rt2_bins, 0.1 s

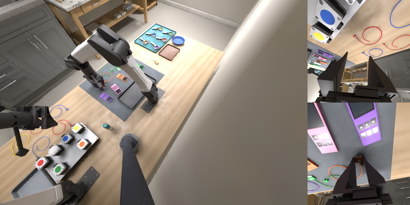R 402 -160 815, 11 -1 -99, 11 99 0, 25. L 367 165 911, 22 -34 -91, 82 57 -1, 60. Camera -124 -49 1423, 25 -34 -91, -81 -59 0

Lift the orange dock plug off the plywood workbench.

0 128 128 130 128 129 123 205 128 128 128 128 128 128 51
